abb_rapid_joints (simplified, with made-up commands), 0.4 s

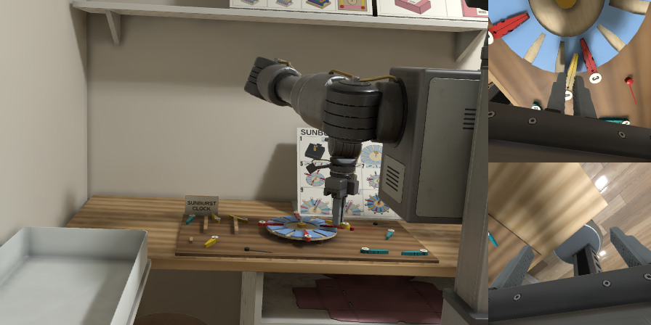R joints 134 43 -118 132 -71 25 -154, 402 -283 258, 0 0 -100, -50 -87 0, 110. L joints 97 23 -112 110 -70 0 49, 477 169 67, 0 0 -100, 80 -60 0, 12. Torso joints 712. Camera -963 526 488, 98 -7 -19, -6 -100 5
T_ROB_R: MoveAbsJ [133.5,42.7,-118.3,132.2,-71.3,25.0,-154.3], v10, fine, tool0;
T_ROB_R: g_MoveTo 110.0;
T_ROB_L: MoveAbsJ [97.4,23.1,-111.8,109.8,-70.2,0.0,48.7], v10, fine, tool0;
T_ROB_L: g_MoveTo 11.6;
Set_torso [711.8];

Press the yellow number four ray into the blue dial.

T_ROB_R: MoveAbsJ [133.5,42.6,-118.2,132.3,-71.3,25.0,-154.1], v10, fine, tool0;
T_ROB_L: MoveAbsJ [96.4,25.9,-111.9,112.4,-70.4,-2.0,54.0], v50, fine, tool0;
T_ROB_L: g_MoveTo 7.6;
